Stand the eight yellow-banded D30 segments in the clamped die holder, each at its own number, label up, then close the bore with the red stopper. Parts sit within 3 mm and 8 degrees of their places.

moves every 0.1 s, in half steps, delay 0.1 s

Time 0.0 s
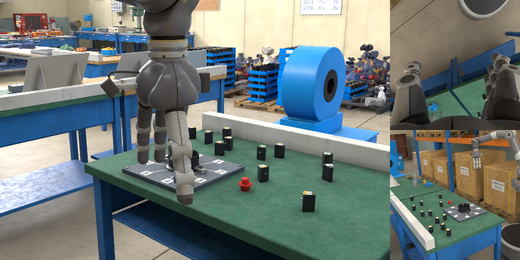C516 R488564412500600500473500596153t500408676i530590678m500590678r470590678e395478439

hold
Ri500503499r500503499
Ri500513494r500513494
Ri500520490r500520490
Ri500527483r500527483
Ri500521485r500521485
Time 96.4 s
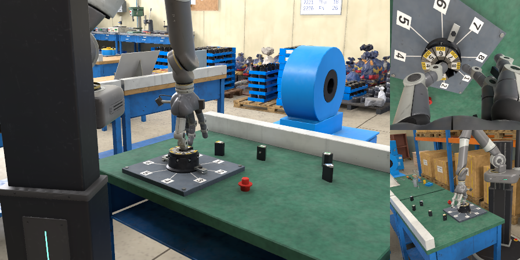C516 R493604594503600508533491594033t500471676i530596676m500527678r470596676e474446547

R547480555500446500500t500496500i500517490m500504500r500517490e553532465
R563496570500430503500t500496500i500516490m500505500r500520487e569552480
R569500579499422501500i500515489r500516489e573564492
R569500582500420500500i500511492r500511491e572570502
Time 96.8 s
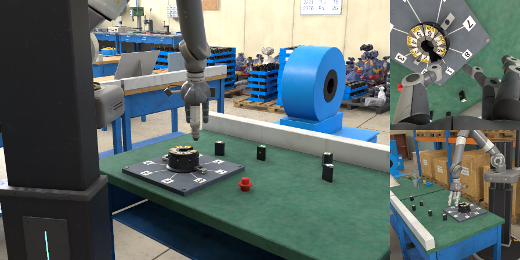C516 R504600607498600508490492599040t500468676i530613666m500530678r470615665e488456542

R569500579501420499500i500508494r500506495
R563502573501426499500i500505496r500503497
R556502566501434499500r500502498
R539508548501452499500
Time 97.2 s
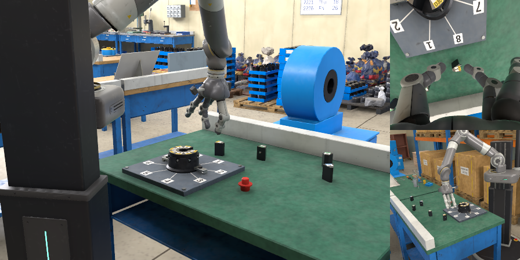C516 R518600623494600506437491577042t500466676i530623658m500531678r470623658e500471547

R522522526501474499500i500501499r500501499
R509534511501488499500
R502542504
R500534500
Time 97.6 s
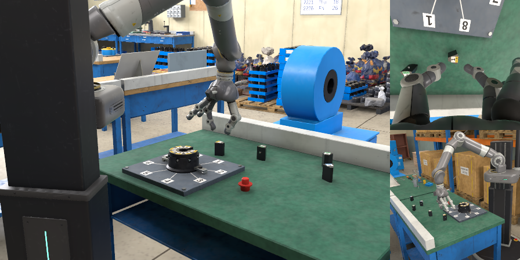C516 R523606629493600505423491563042t500466676i530624657m500531678r470624657e503478551

R500516500
hold
hold
R501510499500502500500
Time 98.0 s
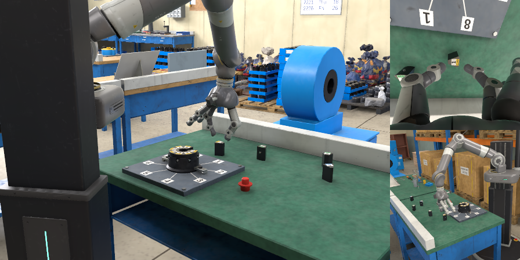C516 R522609629493600506423491564042t500466676i530624657m500531678r470624657e504479551

R500520497t500502500m500498500
R500530500t500503500i500499501m500495499r500499501e510520504
R499534501t500502500i500501500m500498500r500501500e510524507
R500528500t500503499i500499501m500495499r500499501e507518507
